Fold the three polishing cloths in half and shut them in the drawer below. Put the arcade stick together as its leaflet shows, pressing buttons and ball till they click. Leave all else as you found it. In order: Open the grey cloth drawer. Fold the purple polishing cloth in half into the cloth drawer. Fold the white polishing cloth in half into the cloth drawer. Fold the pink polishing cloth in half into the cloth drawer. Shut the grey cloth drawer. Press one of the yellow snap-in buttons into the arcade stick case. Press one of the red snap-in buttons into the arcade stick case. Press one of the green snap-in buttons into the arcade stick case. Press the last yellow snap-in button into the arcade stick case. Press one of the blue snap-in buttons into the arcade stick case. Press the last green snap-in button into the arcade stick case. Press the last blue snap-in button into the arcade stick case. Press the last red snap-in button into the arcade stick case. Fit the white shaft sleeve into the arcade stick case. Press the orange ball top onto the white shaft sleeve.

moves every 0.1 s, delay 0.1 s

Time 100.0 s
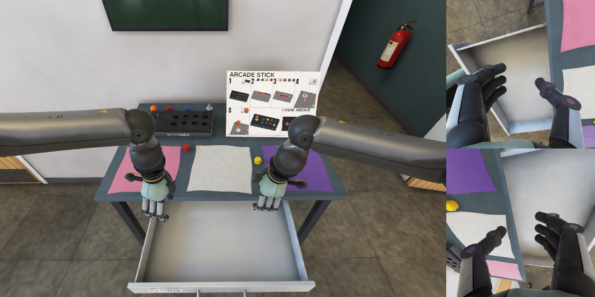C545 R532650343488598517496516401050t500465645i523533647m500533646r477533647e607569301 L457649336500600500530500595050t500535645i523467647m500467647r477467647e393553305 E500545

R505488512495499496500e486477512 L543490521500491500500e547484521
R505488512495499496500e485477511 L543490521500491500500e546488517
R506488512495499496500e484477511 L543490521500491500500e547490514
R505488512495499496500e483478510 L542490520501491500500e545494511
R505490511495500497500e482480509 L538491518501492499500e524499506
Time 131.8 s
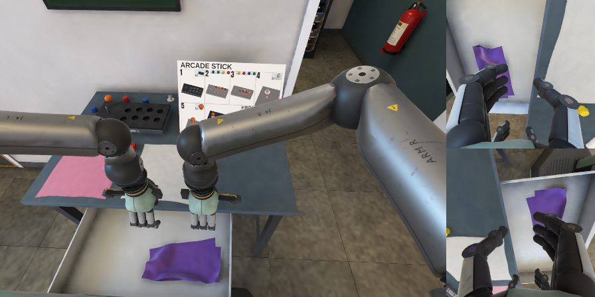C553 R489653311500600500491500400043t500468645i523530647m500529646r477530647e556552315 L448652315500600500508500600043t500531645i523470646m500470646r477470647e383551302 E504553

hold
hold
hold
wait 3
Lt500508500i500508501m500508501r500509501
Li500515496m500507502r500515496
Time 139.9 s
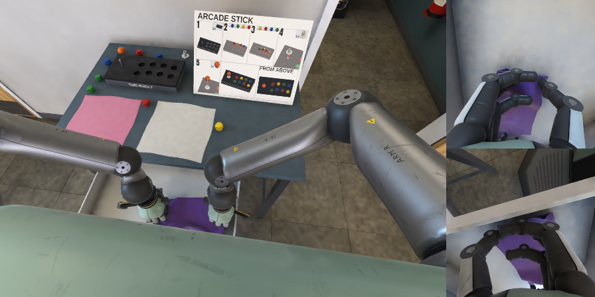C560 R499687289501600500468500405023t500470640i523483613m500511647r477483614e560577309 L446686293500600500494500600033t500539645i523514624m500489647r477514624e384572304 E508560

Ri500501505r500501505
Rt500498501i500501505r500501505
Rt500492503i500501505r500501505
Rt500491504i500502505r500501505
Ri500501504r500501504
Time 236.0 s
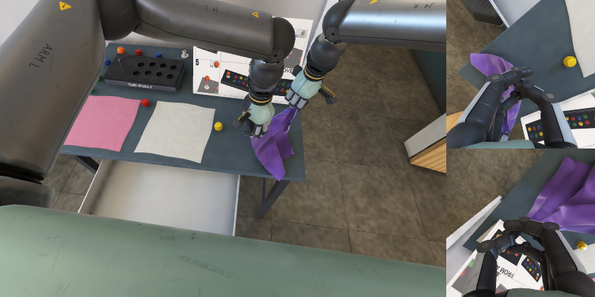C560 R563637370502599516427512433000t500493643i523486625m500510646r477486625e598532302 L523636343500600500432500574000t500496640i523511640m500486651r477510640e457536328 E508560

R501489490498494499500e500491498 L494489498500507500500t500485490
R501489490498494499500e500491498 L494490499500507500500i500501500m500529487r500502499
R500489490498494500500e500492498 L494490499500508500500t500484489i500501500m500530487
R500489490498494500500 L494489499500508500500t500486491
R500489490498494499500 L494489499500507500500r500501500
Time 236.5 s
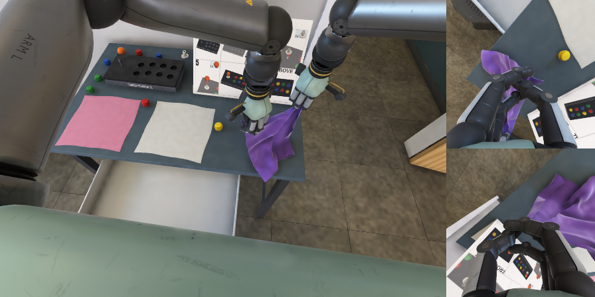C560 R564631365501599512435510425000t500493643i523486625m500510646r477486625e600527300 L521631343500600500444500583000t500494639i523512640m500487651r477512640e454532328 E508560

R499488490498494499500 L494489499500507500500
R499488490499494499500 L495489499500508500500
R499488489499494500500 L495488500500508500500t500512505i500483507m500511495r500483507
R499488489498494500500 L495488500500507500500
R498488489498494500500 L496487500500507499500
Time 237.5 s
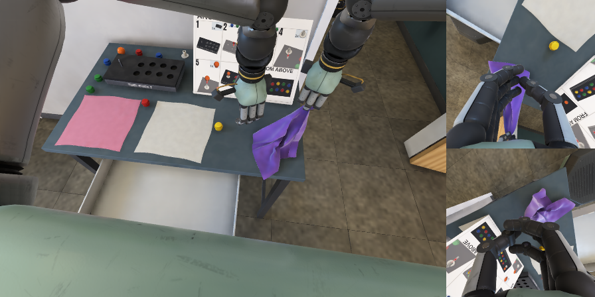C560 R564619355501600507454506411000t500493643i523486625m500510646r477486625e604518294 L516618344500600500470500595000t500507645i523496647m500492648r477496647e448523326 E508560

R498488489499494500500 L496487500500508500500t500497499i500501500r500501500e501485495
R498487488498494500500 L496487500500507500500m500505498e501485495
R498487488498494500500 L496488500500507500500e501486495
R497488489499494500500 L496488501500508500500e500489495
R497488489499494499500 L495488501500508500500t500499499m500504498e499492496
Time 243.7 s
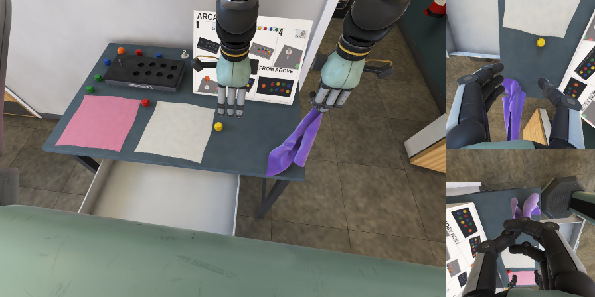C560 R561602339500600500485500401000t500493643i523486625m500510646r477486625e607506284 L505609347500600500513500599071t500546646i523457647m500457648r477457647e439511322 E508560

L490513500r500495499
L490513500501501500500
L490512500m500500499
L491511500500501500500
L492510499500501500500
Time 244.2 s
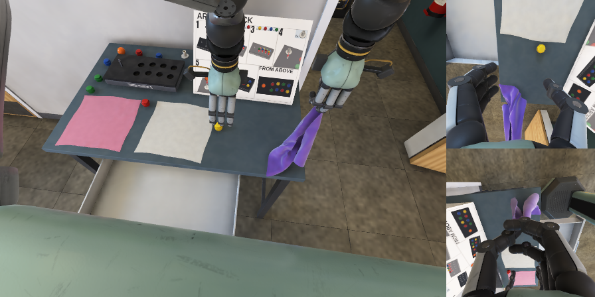C560 R561602339500600500485500401000t500493643i523486625m500510646r477486625e607506284 L500616348500600500514500599080t500550645i523452647m500452646r477452647e436515324 E508560

L495505499500501500500
hold
hold
R499498499500499500500 L500499499500500499500t500498500i500502500m500502500r500502500
R498496498500497500500 Lt500494500i500505500m500506500r500505500
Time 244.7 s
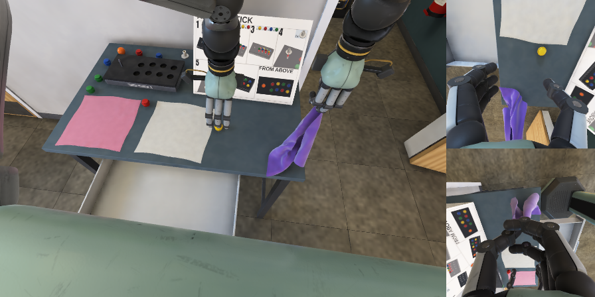C560 R561602339500600500485500401000t500493643i523486625m500510646r477486625e607506284 L499618348500600500515500599080t500550644i523452647m500453646r477452647e435515324 E508560

R498495498500496500500 L499500498500500498500t500491500i500509500m500509500r500509500
R498494498500496500500 L499500498500500498500t500489500i500511500m500511500r500511500
R498493498500496500500 L499500498500500498500t500491500i500510500m500505500r500511500
R497493498501494500500 L499500497500500497500t500496500i500505500m500505500r500505500
R497493497500493500500 L499500497499500497500t500496500i500504500m500504500r500504500
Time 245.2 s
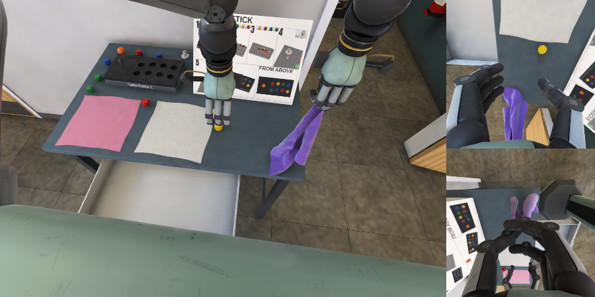C560 R560599338500600500494500400000t500493643i523486625m500510646r477486625e607504283 L499618348504600500515500599058t500539645i523465647m500463646r477465647e431516324 E508560

R497492496500493500500 L500500497499500497500i500501500m500502500r500501500
R497490497500492500500 L500501498500500496500t500489498i500506499m500505499r500506499e494501499
R497489497500492500500 L500501497500500496500t500498500i500501500m500502500r500501500e493501499
R496489496500491499500 L500500496500500496500t500495500i500503500m500503500r500503500
R495489496500490499500 L499501496499500495500t500502501i500499501m500500501r500499501
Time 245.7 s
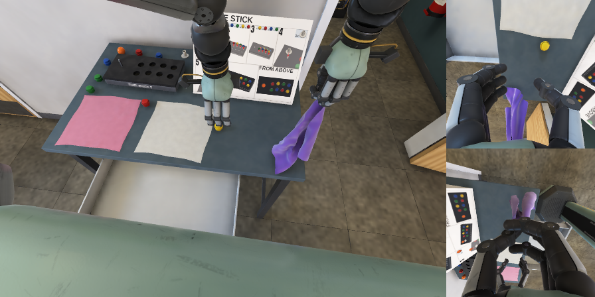C560 R559594337500600500510500400000t500493643i523486625m500510646r477486625e606501282 L500618347511599499515500599048t500533644i523468646m500468646r477468646e427517323 E508560

R495488496500489500500 L499501497499500495500i500499500r500499500
R495487496500489500500 L500501497499500495500
R496486496500488500500 L500501496499500495500r500499500
R496486496500488500500 L500501496499500495500
R495487496500488500500 L500501496500500495500
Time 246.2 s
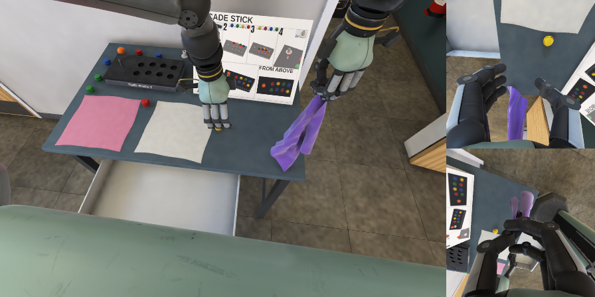C560 R557587336500600500529500404000t500493643i523486625m500510646r477486625e604497280 L500619345519598497515500599049t500534645i523467646m500467647r477467647e421520323 E508560

R495488496500488500500 L500501496500500494500
R495489496500489500500 L500501496499500494500
R495491496500489500500 L500502496499500495500
R495494497500488500500e494494499 L501502496499500495500
R494496497500488500500e494494499 L500501496499500495500
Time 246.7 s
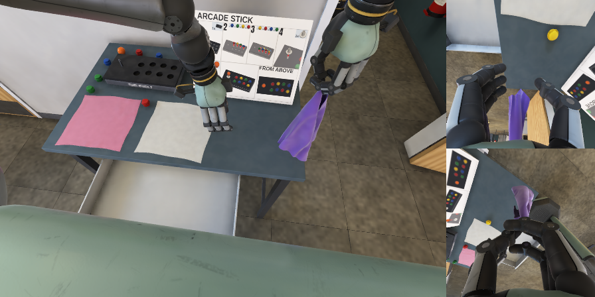C560 R554582334500600500551500414000t500493643i523486625m500510646r477486625e602493278 L501621344530595495515500599049t500534645i523467646m500467647r477467647e413524322 E508560

R494497496500488500500 L500501496500500495500
R494497496500489500500 L500501496500500495500
R494497496500489500500 L500501496499500494500
R494497497501488500500 L500501497499500494500
R494497497501488500500 L500501496499500495500
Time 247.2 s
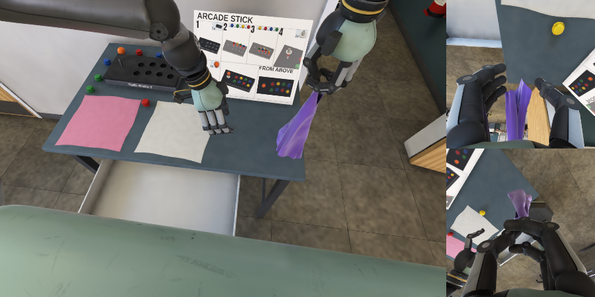C560 R551581333500600500567500426000t500493643i523486625m500510646r477486625e600491277 L501621342538592494515500599049t500534645i523467646m500467647r477467647e408527321 E508560

R494497496500488500500 L500501496499500495500
R495497496500489500500 L501501496499500495500
R494497496500489500500 L501501496500500495500
R494497496500488500500 L501501496500500495500
R494498496500488500500 L500502496499500495500
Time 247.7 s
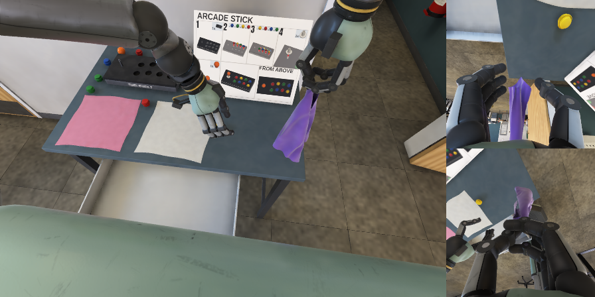C560 R548579332500600500584500445000t500493643i523486625m500510646r477486625e598489277 L501622341548588493515500599049t500534645i523467646m500467647r477467647e401532319 E508560

R495498496500489500500 L500501496499500494500
R495497497500489500500 L500501496499500494500
R494496497500488500500 L501501496499500495500
R494497496500488500500 L501501496500500495500
R495497496500489500500 L501501496500500495500
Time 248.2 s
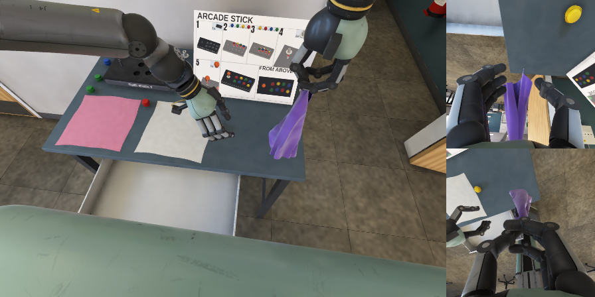C560 R545578331500600500593500463000t500493643i523486625m500510646r477486625e597488277 L502623339555583491515500599049t500534645i523467646m500467647r477467647e397536317 E508560

R495497496500488500500e495495498 L500502496499500495500
R495497496500488500500 L501502497499500495500
R496498497500489500500 L501502496499500495500
R496498497501488501500 L501501496499499494500
R497499497501488501500 L501501496500500494500
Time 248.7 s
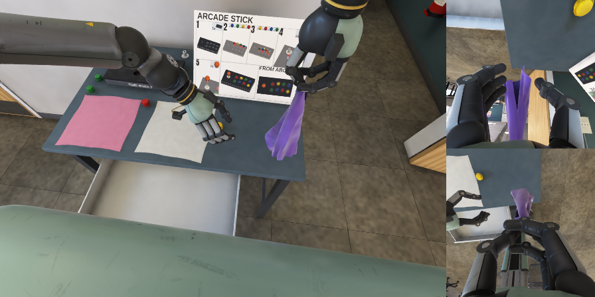C560 R542577329500600500599500484000t500493643i523486625m500510646r477486625e594486276 L502624338563577490515500599049t500534645i523467646m500467647r477467647e393540315 E508560

R498499497500489500500 L501501496500500495500
R499499497500489500500 L501501496499500495500
R499499498500488500500 L500502496499500495500
R499500498500488500500 L500502496499500495500
R499500498500488500500 L501501496499500495500
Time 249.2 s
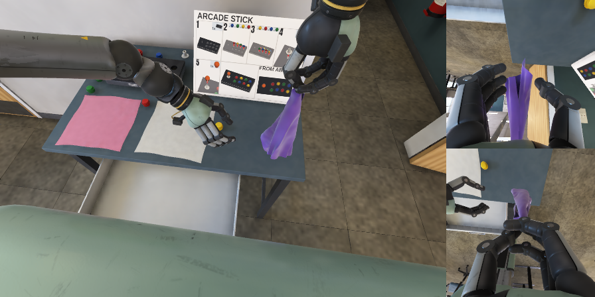C560 R541577329500600500600500507000t500493643i523486625m500510646r477486625e594485275 L503625336570570489515500599049t500534645i523467646m500467647r477467647e389544312 E508560

R499499497500489500500 L501501496500500495500
R499499497500489500500 L501502496500500495500
R499499497500488500500 L501501496499500494500e496505498
R500499498501488500500 L501501496499500495500
R500499498501489500500 L501501497500500495500
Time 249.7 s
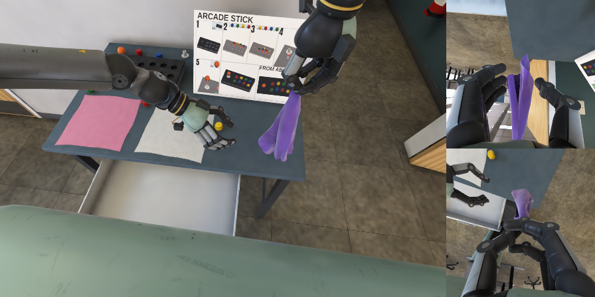C560 R540577328500600500595500531000t500493643i523486625m500510646r477486625e593484274 L503626335578562488515500599049t500534645i523467646m500467647r477467647e386548310 E508560

R500499498500490500500e496495500 L501502496500500495500
R499500497500491500500 L501501497499500496500
R499500497500491500500 L501501497499500496500
R500500498500491500500 L501501497500500496500
R500499498500493500500 L501501497500500497500
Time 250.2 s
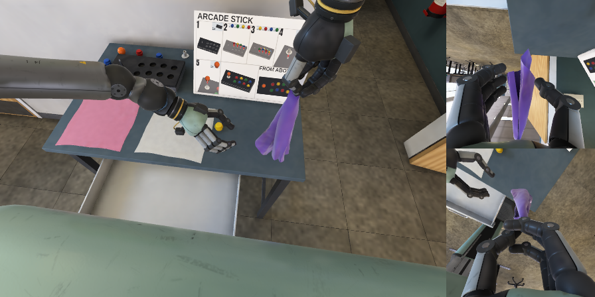C560 R540578328500600500589500546000t500493643i523486625m500510646r477486625e592483274 L504627334582556487515500599049t500534645i523467646m500467647r477467647e384551309 E508560

R499499498500494500500 L501501497499500497500
R500499498500494500500 L501500497499500497500
R500499498500494500500 L500500498500500498500
R500499498500495500500 L500500498500500498500
R500499498500497500500 L501500498
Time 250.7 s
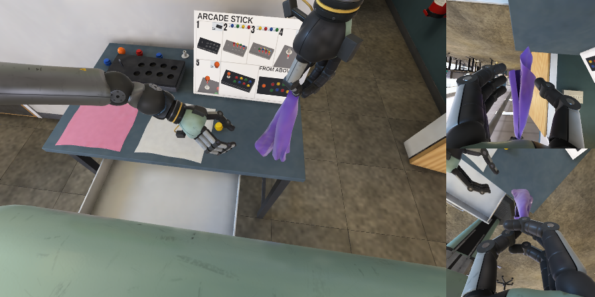C560 R539577327500600499583500556000t500493643i523486625m500510646r477486625e591482273 L504628333585552487515500599049t500534645i523467646m500467647r477467647e383553308 E508560

R501499499501498500500 L501500498500500499500
R501500499501498500500 L501500498500500499500
hold
hold
hold
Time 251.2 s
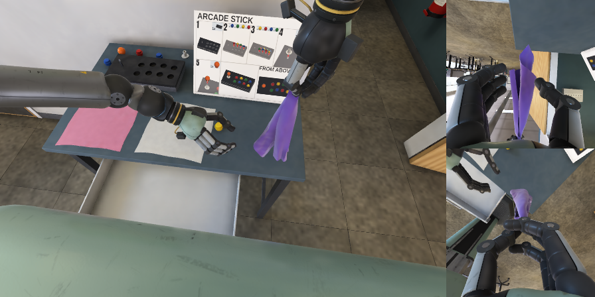C560 R539578327500600500581500559000t500493643i523486625m500510646r477486625e591482273 L504628332585550487515500599049t500534645i523467646m500467647r477467647e383554307 E508560

hold
hold
hold
hold
hold
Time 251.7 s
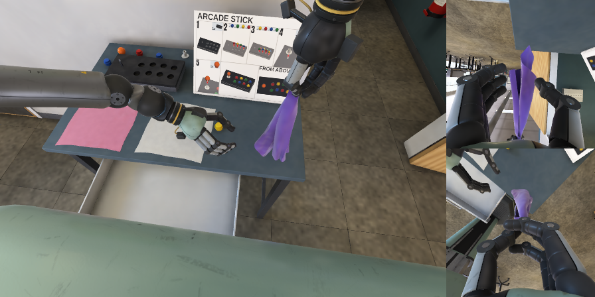C560 R539578327500600500581500559000t500493643i523486625m500510646r477486625e591482273 L504628332585550487515500599049t500534645i523467646m500467647r477467647e383554307 E508560

hold
R501499498 L501499499
R502499498 L502499499
hold
hold
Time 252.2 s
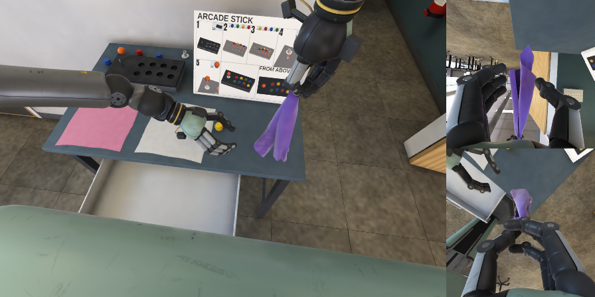C560 R540578327500600500581500559000t500493643i523486625m500510646r477486625e591482273 L504628332585550487515500599049t500534645i523467646m500467647r477467647e383555308 E508560

hold
hold
hold
hold
hold
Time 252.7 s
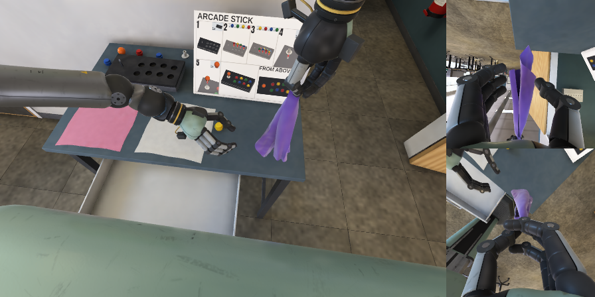C560 R540578327500600500581500559000t500493643i523486625m500510646r477486625e591482273 L504628332585550487515500599049t500534645i523467646m500467647r477467647e383555308 E508560

hold
hold
L503500496t500502500i500499500m500499500r500499500
L507500492t500505500i500495500m500495500r500495500
L509500490t500508500i500492500m500492500r500492500
L510501489t500509500i500491500m500491500r500491500
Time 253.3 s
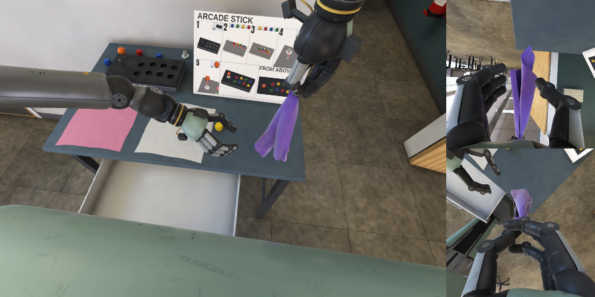C560 R540578327500600500581500559000t500493643i523486625m500510646r477486625e591482273 L506628331586550486515500599052t500535645i523466646m500466647r477466647e384555308 E508560

L512501488
L513501487
L513501486
L514502484
L515502483
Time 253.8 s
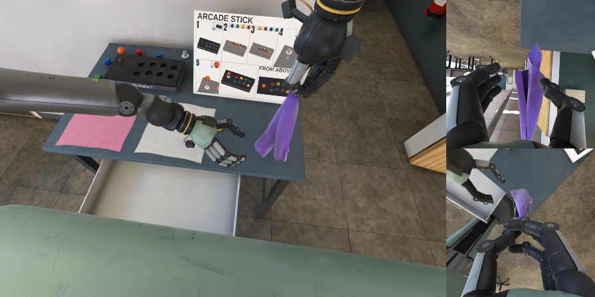C560 R540578327500600500581500559000t500493643i523486625m500510646r477486625e591482273 L512629325585550487515500599068t500544645i523458646m500458647r477457647e386557310 E508560

L516502483
L516502483
L516502483
L516501485
L517501488e513504509
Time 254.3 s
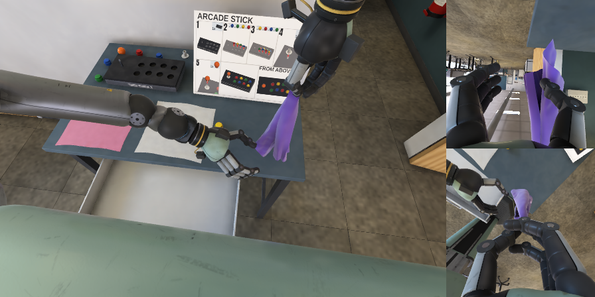C560 R540578327500600500581500559000t500493643i523486625m500510646r477486625e591482273 L521631315585550487515500599069t500544645i523457646m500458647r477457647e392562314 E508560

L518501495e516504510
L518501499e516503510
L517501500e515503509
L516500500e515503508
L513500499e513504506
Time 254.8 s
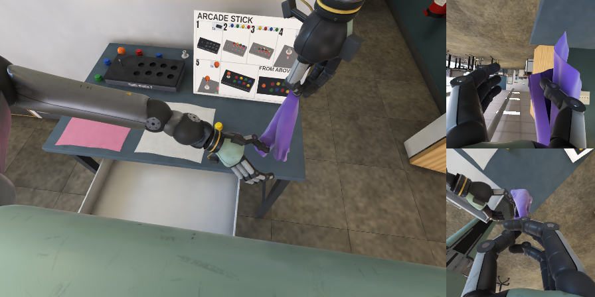C560 R540577327500600500581500559000t500493643i523486625m500510646r477486625e591482273 L530632313586550487515500599069t500544645i523457646m500458647r477457647e400563319 E508560

L512500498e511504505
L510500498e510502505
L509500498
L507500498
L505499498
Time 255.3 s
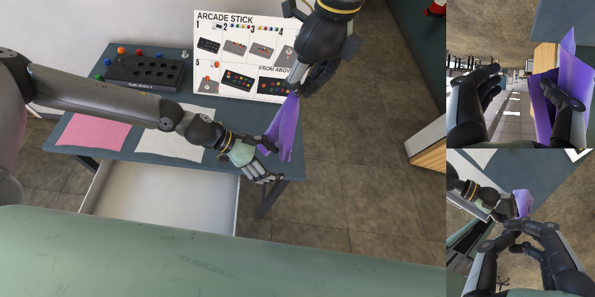C560 R540577327500600500581500559000t500493643i523486625m500510646r477486625e591482273 L536632313585550487515500599069t500544645i523457646m500458647r477457647e405564321 E508560

L502499498
hold
hold
hold
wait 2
L501500499501498500500
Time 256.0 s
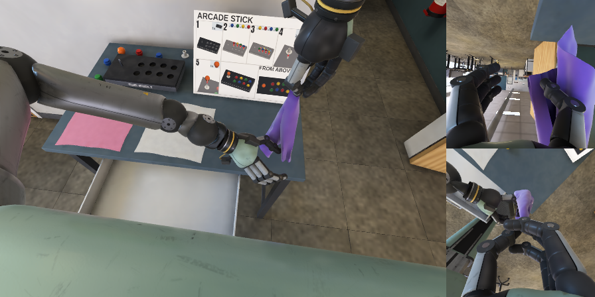C560 R540577327500600500581500559000t500493643i523486625m500510646r477486625e591482273 L537632313586550487515500599069t500544645i523457646m500458647r477457647e406564321 E508560

L502499499501496500500
L502499499500496500500
L502499500500495500500
L503499499500495500500
L503499499500494500500
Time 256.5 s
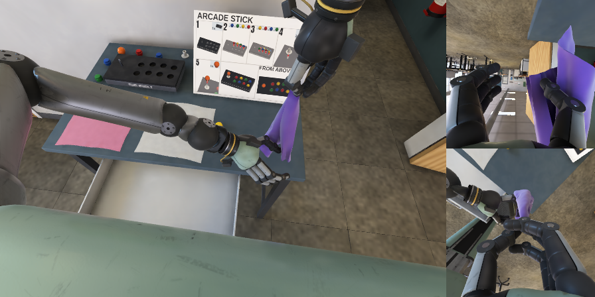C560 R540577327500600500581500559000t500493643i523486625m500510646r477486625e591482273 L538632313586550494507500600069t500544645i523457646m500458647r477457647e406566321 E508560

L503499499500494500500
L503499499500494500500
L504499499500494500500
L504499499500494500500
L503499499501494500500
